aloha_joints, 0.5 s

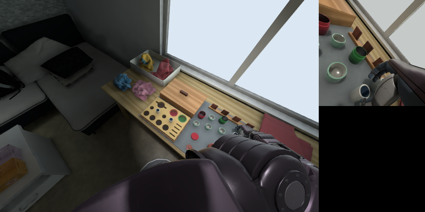R joints -56 48 24 77 56 -13 20, 145 -586 825, 0 0 -100, 76 -65 0, 44, tips 12 11 105, 20 68 106, 5 68 105, -9 34 55, -18 33 50. Torso joints 803. Base. Head -21 57. Camera 114 -29 1510, 51 -19 -84, -35 -94 0
[-0.972, 0.834, 0.425, 1.351, 0.971, -0.225, 0.346, 0.55, 0.012, 0.011, 0.105, 0.020, 0.068, 0.106, 0.005, 0.068, 0.105, -0.009, 0.034, 0.055, -0.018, 0.033, 0.050, 0.803, 0.000, 0.000, 0.000, -0.359, 1.001]

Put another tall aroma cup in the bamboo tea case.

[-0.954, 0.843, 0.393, 1.321, 0.986, -0.203, 0.337, 0.55, 0.012, 0.010, 0.105, 0.020, 0.068, 0.106, 0.005, 0.069, 0.105, -0.009, 0.034, 0.055, -0.018, 0.033, 0.050, 0.803, 0.000, 0.000, 0.000, -0.357, 1.001]
